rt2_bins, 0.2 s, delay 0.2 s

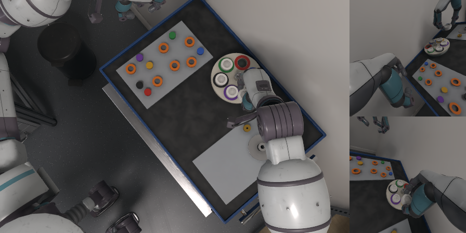R 783 8 159, -1 0 -100, 66 75 -1, 32, tips 21 32 153, 34 84 155, 9 84 154. L 698 391 194, 1 0 -100, -94 35 -1, 24, tips 24 -27 133, 25 -89 135, 8 -54 93. Base. Camera 486 -25 1042, 10 13 -99, 77 -63 0

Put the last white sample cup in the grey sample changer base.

0 154 152 117 128 128 136 219 128 128 128 128 128 128 128 128 128 128 128 128 128 128 128 205 128 128 128 128 128 128 128 128 128 128 128 128
